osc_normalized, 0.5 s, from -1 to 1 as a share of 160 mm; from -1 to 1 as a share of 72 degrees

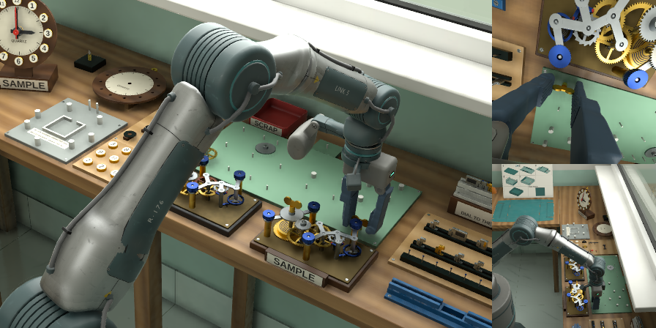R 582 -288 15, 1 0 -100, 25 97 0, 34. Base. Camera -617 -439 934, 79 24 -56, 32 -95 5

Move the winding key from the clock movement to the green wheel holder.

[-0.002, 0.010, 0.003, 0.000, 0.000, 0.000, 0.46, 0.000, 0.000, 0.000]
